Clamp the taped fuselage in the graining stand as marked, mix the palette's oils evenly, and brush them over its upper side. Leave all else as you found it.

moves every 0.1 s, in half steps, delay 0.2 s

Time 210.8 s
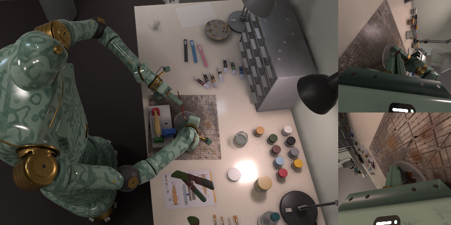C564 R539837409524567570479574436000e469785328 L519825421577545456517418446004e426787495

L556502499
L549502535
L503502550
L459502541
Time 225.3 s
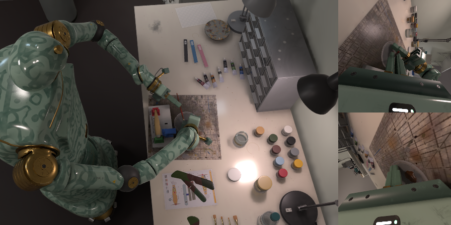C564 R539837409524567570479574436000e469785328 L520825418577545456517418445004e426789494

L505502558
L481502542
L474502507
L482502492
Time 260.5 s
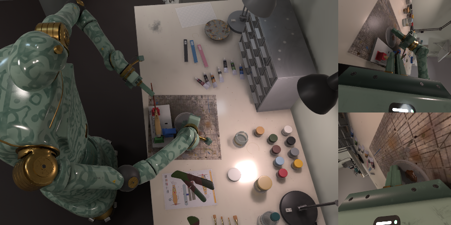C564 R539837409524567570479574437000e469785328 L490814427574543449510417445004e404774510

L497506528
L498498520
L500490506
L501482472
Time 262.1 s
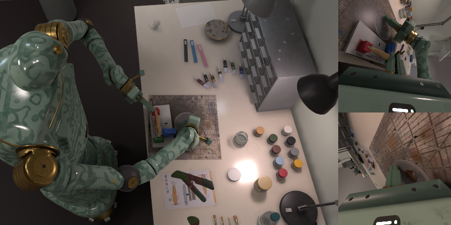C564 R539837409524567570479574437000e469785328 L491813408574544449511418444004e412790497

L499502526
L499504528
L499504528
L499504528
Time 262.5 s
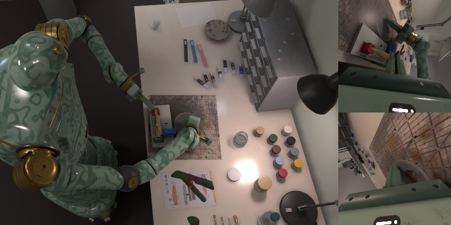C564 R539837409524567570479574437000e469785328 L490813411574544449511418444004e410787500

L499504528
L499504528
L499504528
L499504528
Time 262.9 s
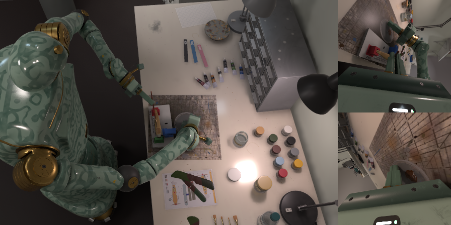C564 R539837409524567570479574437000e469785328 L490813416574544449510417445004e408783504

L499504528
L501504528
L501506528
L499506528
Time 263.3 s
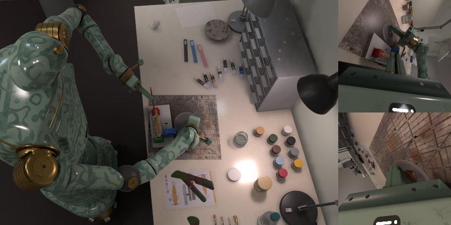C564 R539837409524567570479574437000e469785328 L489813422574544449510417445004e406778507

L499506528
L501506528
L501508528
L499508528
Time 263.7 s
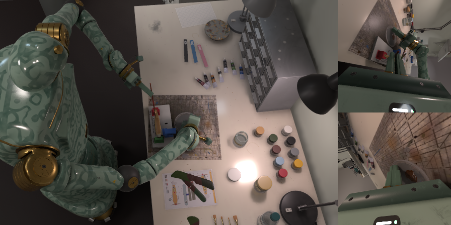C564 R539837409524567570479574437000e469785328 L489814427574544449511417445004e403774510

L499506526
L500498520
L502490514
L510480508
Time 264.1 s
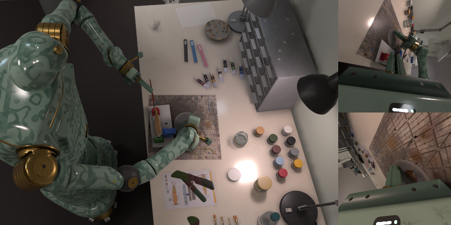C564 R539837409524567570479574437000e469785328 L488814432574544449511417445004e401770512

L516476504
L512486502
hold
hold
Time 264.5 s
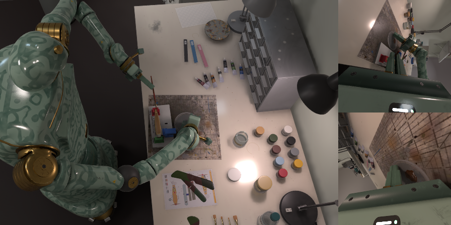C564 R539837409524567570479574437000e469785328 L490811434574545450511418443004e403766513

R498500500 L502482500e508482508
R498484498 L504464498498498502500
R502462492 L514466488494496512500
R506444480 L523478473491494522500
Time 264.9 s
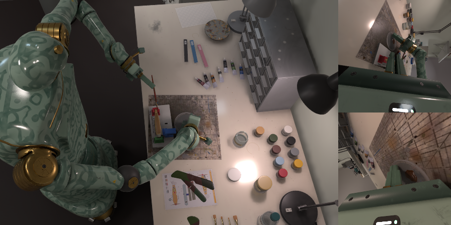C564 R539836409524567570479574436000e469785327 L491809434574545450511418443004e404765514

R513442454 L535500459487492534500
R516444428 L545518451483490542500
R506446410502500500500 L547524447481490546500
R492448402504502500540 L545522445481488546500
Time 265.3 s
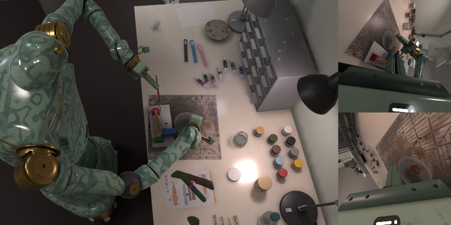C564 R540826404524568569479573435000e472783320 L496805429569553450527418450004e413766512

R471458397504504500540 L545522443481488546500
R455468395504504500540 L545522445483488546500
R447472393506504498531 L545522447483490546500
R445474393506504498500 L543520447481488544500
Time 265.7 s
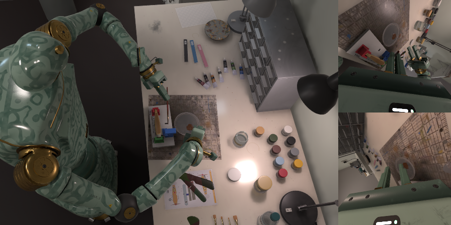C564 R538816384526567570478575437039e468782299 L507810417552567447558427465004e432776502

R445472393506504500500 L545520445481488544500
R447472395506502500500 L545520445481488544500
R454476409504502500500 L545518445483488544500
R460478423504502500500 L547518445481488546500
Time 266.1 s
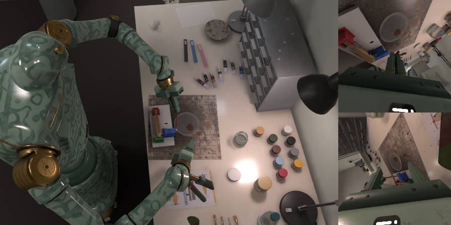C564 R527809360530564571477577441070e455780275 L517815405532574441583448479004e448778488

R471486445504502500500 L547518447481488544500
R481492464 L545520449483488542500
R492494482 L541530455485488538500
L531544465489490530500
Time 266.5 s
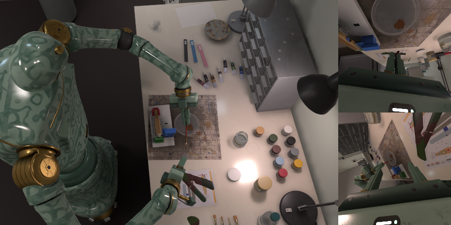C564 R519805344532561572476579443070e443774261 L527819393511573432597478492004e461778471

R498500500 L518554482494494516500
L506560494
L500556502500498500500
L500542502
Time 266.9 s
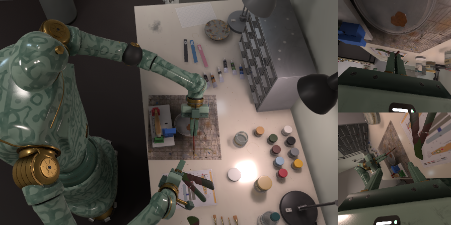C564 R518804341532561572476579444070e441773259 L534827385499567426600500499004e468777452

L500522502
hold
L498500502
hold
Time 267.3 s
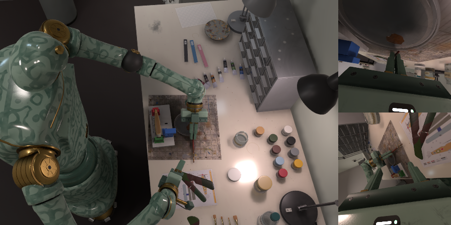C564 R518805341531561573476579444070e441773259 L534836385499567426600501499004e468778446

hold
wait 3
L498496500
hold
hold
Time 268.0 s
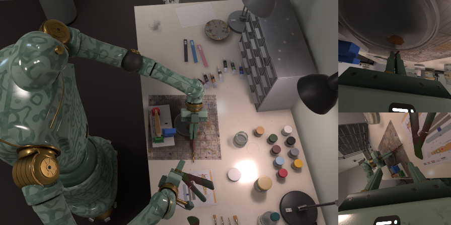C564 R518805341531561573476579444070e441773259 L534837385499567426600500500004e468778447

hold
L500502498
L498506498
L498506498
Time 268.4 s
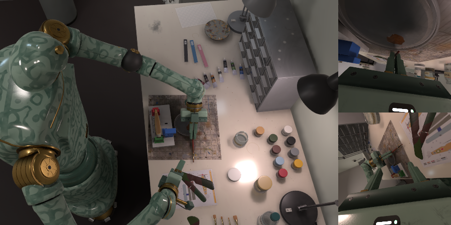C564 R518805341531561573476579444070e441773259 L533836385499567426600500500004e468779447

hold
L500500500
hold
L498498500500502500500
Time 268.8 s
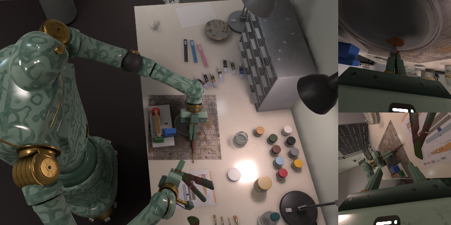C564 R518805341531561573476579444070e441773259 L533837384499567426600500500004e468779446

hold
hold
L500500500500500500511
hold
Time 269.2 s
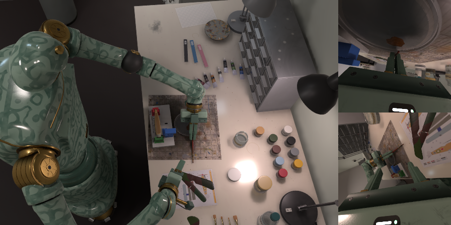C564 R518805341531561573476579444070e441773259 L533837384499567426600501499004e468778446

hold
hold
L500496500
L498482500
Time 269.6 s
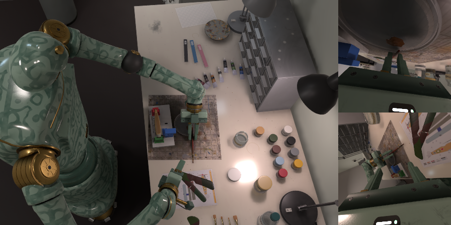C564 R518805341531561573476579444070e441773259 L533838384499567426600501499015e468778445

L496466504
L486452518
L475442535
L459440551
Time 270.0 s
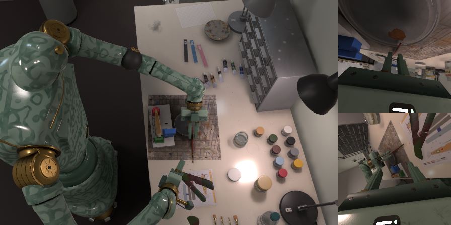C564 R518805341531561573476579444070e441773259 L533833385499567426600500499015e468778449

L451444561500500502540
L450444567500500502540e464484599
L450446567498500500540
L450448565498502500519
